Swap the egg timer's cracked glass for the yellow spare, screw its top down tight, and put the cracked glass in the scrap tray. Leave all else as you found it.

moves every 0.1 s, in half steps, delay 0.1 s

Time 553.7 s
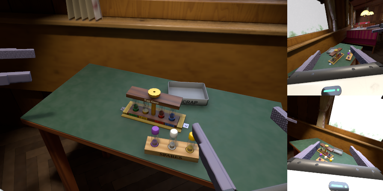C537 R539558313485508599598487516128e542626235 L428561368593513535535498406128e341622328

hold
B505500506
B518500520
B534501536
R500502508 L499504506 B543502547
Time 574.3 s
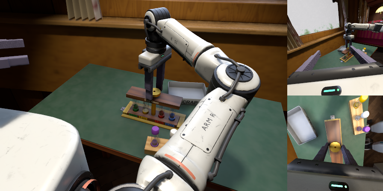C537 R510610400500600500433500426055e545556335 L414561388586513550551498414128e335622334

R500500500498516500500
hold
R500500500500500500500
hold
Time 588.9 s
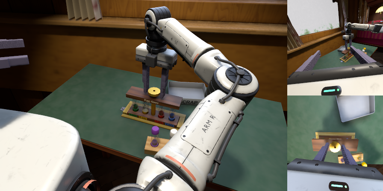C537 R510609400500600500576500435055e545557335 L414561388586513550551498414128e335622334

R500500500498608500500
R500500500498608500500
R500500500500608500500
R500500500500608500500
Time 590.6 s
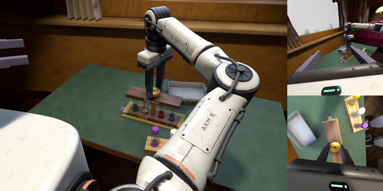C537 R510609400500600500441500419042e544556335 L414561388586513550551498414128e335622334

R500500500500408500500
R500500500500400500500
R500500500500400500500
R500500500500398500500
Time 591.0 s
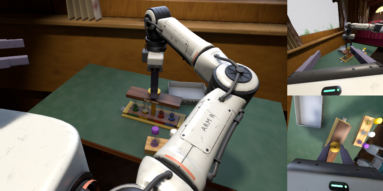C537 R510609400500600500510500401042e544557335 L414561388586513550551498414128e335622334

R500500500500398500500
R500500500500398500500
R500500500500398500500
R500500500500398500500
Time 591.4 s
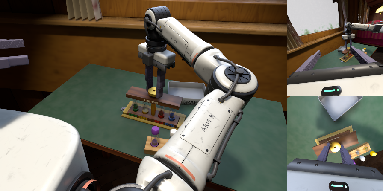C537 R510609400500600500578500437042e544558336 L414561388586513550551498414128e335622334

R500500500502400500500
R500500500502400500500
R500500500500398500500
R500500500500398500500
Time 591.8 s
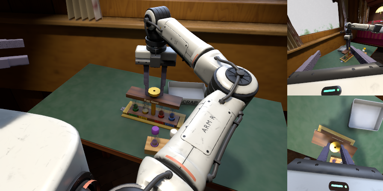C537 R510609400500600500599500510042e544558335 L414561388586513550551498414128e335622334

R500500500500398500500
R500500500500398500500
R500500500500400500500
R500500500500400500500
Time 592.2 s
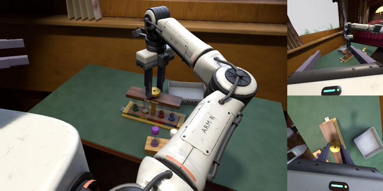C537 R510609400500600500564500577042e544559336 L414561388586513550551498414128e335622334

R500500500500398500500
R500498500500398500500e500492498
R500498500500398500500
R500498500500398500500
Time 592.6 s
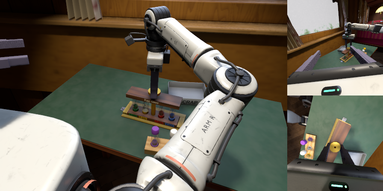C537 R510609400500600500490500600042e544558335 L414561388586513550551498414128e335622334

R500500500500400500500
R500500500500400500500
R500498500500398500500
R500498500500398500500
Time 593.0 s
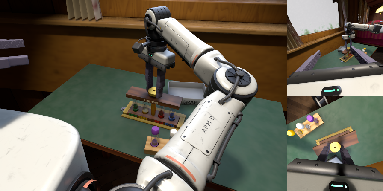C537 R510608400500600500423500564042e544559336 L414561388586513550551498414128e335622334

R500500500500398500500
R500500500500398498500
R500500500500402498500
R500500500500420500500
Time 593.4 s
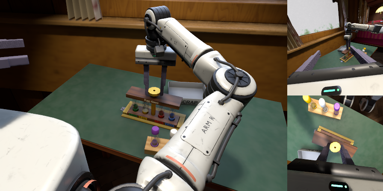C537 R510609400500600500400500492042e544559336 L414561388586513550551498414128e335622334

R500498500500444500500
R500494498500470500500
R500490500
R500492500
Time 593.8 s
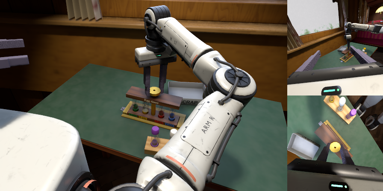C537 R510608400500600500406500466042e544559336 L414561388586513550551498414128e335622334

hold
hold
R500498500500514500500
R500498500500530500500
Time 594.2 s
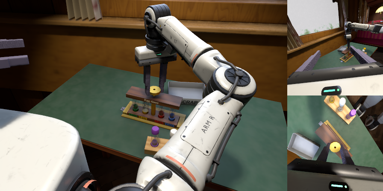C537 R510607400500600500405500470042e544559336 L414561388586513550551498414128e335622334

R500498500500548500500
R500498500500558500500
R500498500500554500500
R500496500500542500500
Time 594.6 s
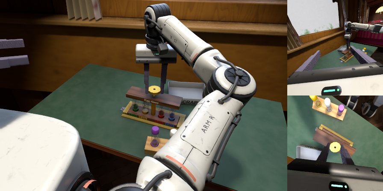C537 R510607400500600500401500513042e544559336 L414561388586513550551498414128e335622334

R504488499500522500500e500486498
R511482496500508500500e506478491
R529482490500510500500e519478479
R549488482500518500500e531488472
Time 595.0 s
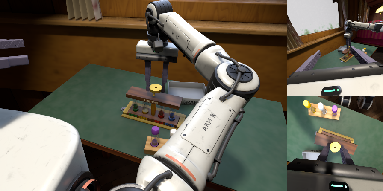C537 R515603398500600500403500524042e546555334 L414561388586512550551498414128e335622334

R567492475500526502500e540498464
R576498471500532500500
R580506470500534500500
R580514472498534500500
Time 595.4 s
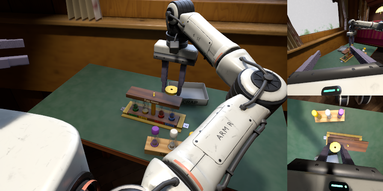C537 R529604393500600501410499544042e555556325 L414561388586512550551498414128e335622334

R578524471498534500500
R573534473500532500500
R567544475500532498500
R560554478500534498500
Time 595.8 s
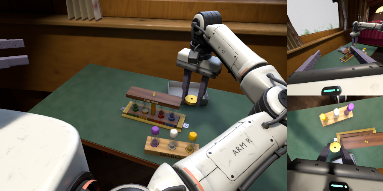C537 R545611387500600500424500566042e563560315 L414561388586513550551498414128e335622334

R551566482500534500500
R540572486500534500500
R526572491500530500500
R515566495500526500500
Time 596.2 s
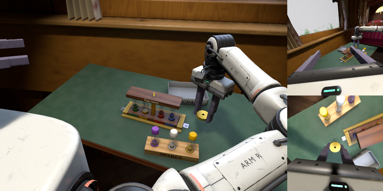C537 R555629383500600500446500584042e566566309 L414561388586513550551498414128e335622334

R509550498500518500500
R502534498500510500500
R500518500
hold
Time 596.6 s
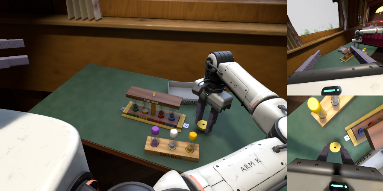C537 R556635383500600500452500588042e567569309 L414561388586513550551498414128e335622334

hold
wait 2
R500504500
R500510500
R500512500
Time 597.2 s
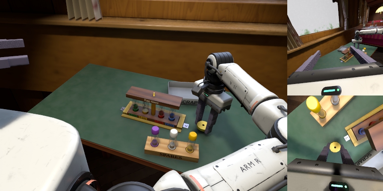C537 R556636383500600500451500587042e567570309 L414561388586513550551498414128e335622334

R500510500500500500521
R500506500
hold
hold
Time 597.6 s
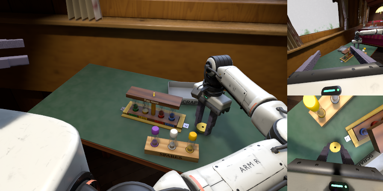C537 R556638383500600500451500587049e567570309 L414561388586513550551498414128e335622334

hold
hold
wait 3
R500484500500500500516
R498464500500502500500e500482498
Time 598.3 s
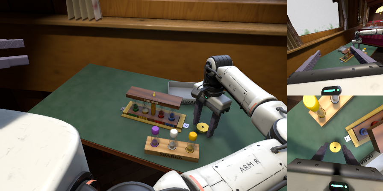C537 R556637383500600500451500587063e567570309 L414561388586513550551498414128e335622334

R494446499496510507500e497476505
R490438500493518515500
R483438503492524519500
R474436505491528523500
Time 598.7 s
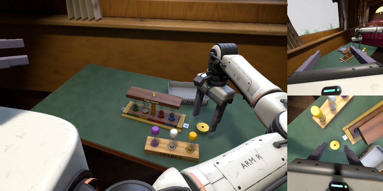C537 R554625383492600497460500592079e566565311 L414561388586512550551498414128e335622333

R465438509491528525500
R459444512493526523500
R452450516495526523500
R445456519495528523500
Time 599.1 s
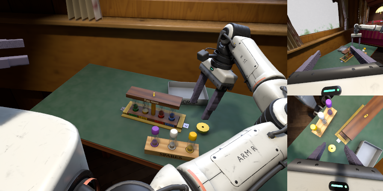C537 R546612385473596495481500598079e563562315 L414561388586513550551498414128e335622333

R440464522497528524500
R436472523499528524500
R433480525501528525500
R433486527501528525500
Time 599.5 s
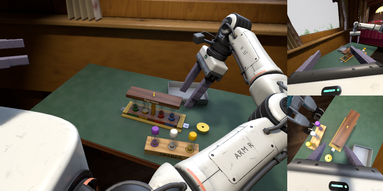C537 R530604391454589503505500600079e562563317 L414561388586513550551498414128e335622333

R433492527503528525500
R433496529505528526500e512514482 Le500500502
R435502527505528524500
R441506526506524522500
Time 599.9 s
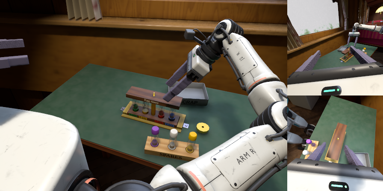C537 R517603397441580515524500597079e564567313 L414561388586513550551498414128e335622333

R455510521505518517500
R468514514504510511500
R484510507503504505500
hold
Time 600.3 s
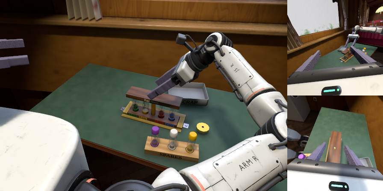C537 R508605401435572524535500594079e565570312 L414561388586513550551498414128e335622333

hold
hold
hold
R500512500
R498522500500498500500
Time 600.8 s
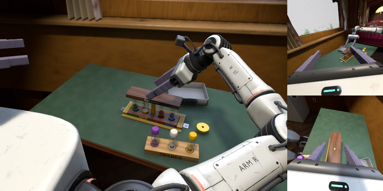C537 R508606401435572525536500593079e565570312 L414561388586513550551498414128e335622333

R498526502
R500524502
R500518500
R500512498
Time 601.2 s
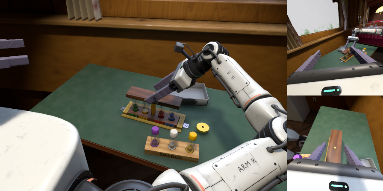C537 R508611401435572524535500594079e565572312 L414561388586513550551498414128e335622333

hold
hold
R500500500500500500467
hold
hold
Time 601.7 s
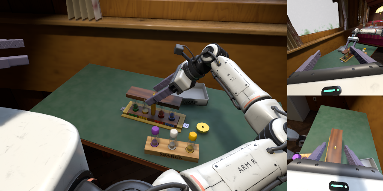C537 R508612401435572524535500594079e565573311 L414561388586513550551498414128e335622333

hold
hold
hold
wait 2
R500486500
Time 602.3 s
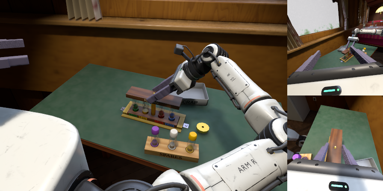C537 R508612401435572524535500594056e565573311 L414561388586513550551498414128e335622333

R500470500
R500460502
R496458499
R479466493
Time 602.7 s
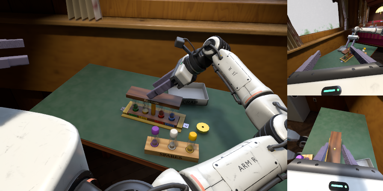C537 R507605401435572524535500594056e565570312 L414561388586513550551498414128e335622333

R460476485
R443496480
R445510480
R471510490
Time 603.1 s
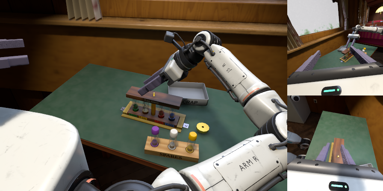C537 R497603397435573524535500594046e565570312 L414561388586513550551498414128e335622333

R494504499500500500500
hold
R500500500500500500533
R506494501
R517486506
